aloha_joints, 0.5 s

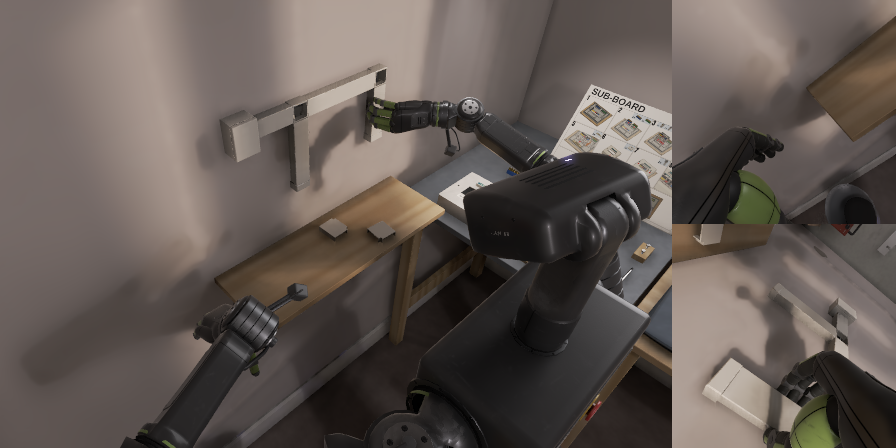R joints 62 62 -46 74 136 -38 -150, 668 -383 1151, 100 2 -6, -2 100 -4, 36, tips 15 21 124, 20 71 125, 4 71 125, -13 71 122, -28 67 109. L joints 91 67 -88 134 -122 78 -110, 420 227 997, 0 0 -100, -100 0 0, 96, tips 15 12 123, 21 -106 124, 4 -106 125, -13 -107 122, -28 -104 102. Torso joints 423. Base. Camera -69 434 1769, 54 -50 -68, -67 -74 1
[1.585, 1.173, -1.539, 2.344, -2.138, 1.358, -1.913, 1.00, 0.015, 0.012, 0.123, 0.021, -0.106, 0.124, 0.004, -0.106, 0.125, -0.013, -0.107, 0.122, -0.028, -0.104, 0.102, 1.082, 1.086, -0.800, 1.291, 2.366, -0.661, -2.620, 0.37, 0.015, 0.021, 0.124, 0.020, 0.071, 0.125, 0.004, 0.071, 0.125, -0.013, 0.071, 0.122, -0.028, 0.067, 0.109, 0.423, 0.000, 0.000, 0.000]

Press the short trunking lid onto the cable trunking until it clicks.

[1.587, 1.175, -1.538, 2.348, -2.138, 1.360, -1.911, 1.00, 0.015, 0.012, 0.123, 0.021, -0.106, 0.124, 0.004, -0.106, 0.125, -0.013, -0.107, 0.122, -0.028, -0.104, 0.102, 1.072, 1.097, -0.795, 1.307, 2.372, -0.657, -2.621, 0.40, 0.015, 0.018, 0.124, 0.020, 0.073, 0.126, 0.003, 0.074, 0.125, -0.013, 0.073, 0.122, -0.028, 0.070, 0.109, 0.423, 0.000, 0.000, -0.001]
